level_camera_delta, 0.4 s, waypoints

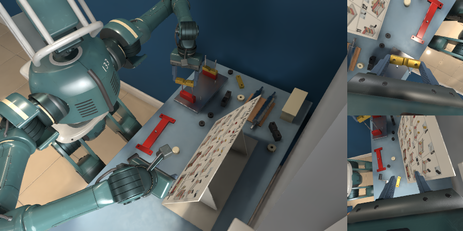R -71 672 312, 28 82 50, 84 5 -55, 50. L -6 756 744, -8 99 -15, -94 -3 35, 75. Base. Camera 950, -5 80 60, 100 7 0

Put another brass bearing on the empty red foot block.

R500500500500500500500 L520525568494535500489 B500500500
